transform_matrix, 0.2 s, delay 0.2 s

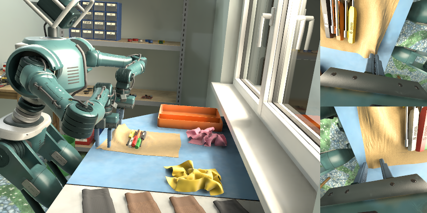R 266 -127 758, 0 0 -100, 100 -1 0, 35. L 286 79 782, -8 0 -100, -100 0 8, 2. Base. Camera 541 -1229 1242, -6 96 -28, 100 7 6
right matrix: 0.005 1.000 0.005 0.266 1.000 -0.005 -0.002 -0.127 -0.002 0.005 -1.000 0.758; gripper: 0.035
left matrix: 0.000 -0.996 -0.084 0.286 -1.000 0.000 -0.001 0.079 0.001 0.084 -0.996 0.782; gripper: 0.002
base: 0.000 0.000 0.000

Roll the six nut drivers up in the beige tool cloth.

right matrix: 0.005 1.000 0.005 0.267 1.000 -0.005 -0.001 -0.127 -0.001 0.005 -1.000 0.753
left matrix: 0.000 -0.996 -0.085 0.286 -1.000 0.000 -0.001 0.079 0.001 0.085 -0.996 0.781
